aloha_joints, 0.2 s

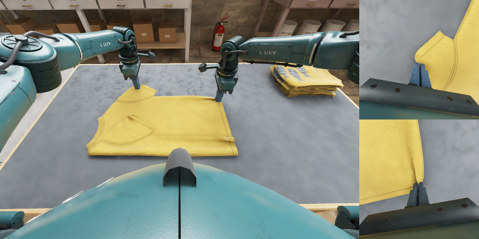R joints 96 26 -114 74 -79 71 -45, 552 -164 855, 1 0 -100, 100 0 1, 3. L joints 90 13 -113 37 -71 76 -67, 635 193 854, 1 1 -100, -100 -1 -1, 2. Torso joints 360. Base. Head 0 52. Camera 103 0 1281, 62 0 -79, 0 -100 0
[1.571, 0.233, -1.978, 0.652, -1.246, 1.326, -1.177, 0.02, 1.669, 0.461, -1.986, 1.289, -1.375, 1.234, -0.791, 0.02, 0.360, 0.000, 0.000, 0.000, 0.000, 0.906]

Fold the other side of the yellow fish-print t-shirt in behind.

[1.564, 0.239, -1.983, 0.665, -1.248, 1.323, -1.171, 0.05, 1.663, 0.463, -1.990, 1.297, -1.378, 1.230, -0.785, 0.03, 0.359, 0.000, 0.000, 0.000, 0.000, 0.905]
